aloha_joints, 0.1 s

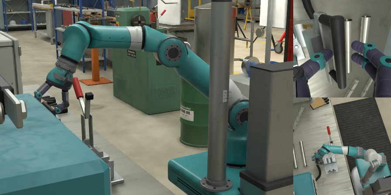R joints -73 41 45 -14 79 -41, 198 565 1092, 0 47 -88, 0 88 47, 24, tips 0 -20 120, 10 19 123, -10 19 122. Torso joints 525. Camera -981 847 1433, 86 -44 -25, -45 -89 -1
[-1.276, 0.715, 0.792, -0.238, 1.379, -0.711, 0.23, 0.000, -0.020, 0.120, 0.010, 0.019, 0.123, -0.010, 0.019, 0.122, 0.525]

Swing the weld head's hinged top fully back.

[-1.275, 0.716, 0.793, -0.238, 1.380, -0.711, 0.31, 0.000, -0.025, 0.123, 0.010, 0.022, 0.123, -0.010, 0.022, 0.123, 0.525]
